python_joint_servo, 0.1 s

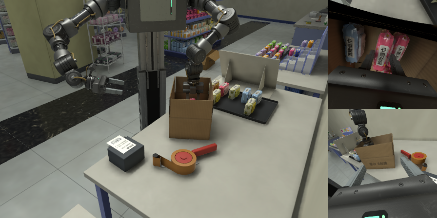R joints 42 57 -64 80 -32 50 35, 524 -282 1047, 18 96 -21, 98 -18 0, 99. L joints 79 8 -124 87 -56 -10 -33, 474 113 884, 1 3 -100, 38 92 3, 44. Torso joints 912. Base. Camera 1537 -342 1494, -84 23 -49, 26 97 0
right.servo_j([0.734, 0.995, -1.112, 1.391, -0.562, 0.873, 0.618])
right.gripper.move(0.099)
left.servo_j([1.379, 0.142, -2.166, 1.513, -0.969, -0.175, -0.581])
left.gripper.move(0.044)
torso.move(0.912)
base.move(0.000, 0.000, 0.000)

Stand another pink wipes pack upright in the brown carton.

left.servo_j([1.388, 0.146, -2.183, 1.513, -0.992, -0.192, -0.578])
left.gripper.move(0.036)
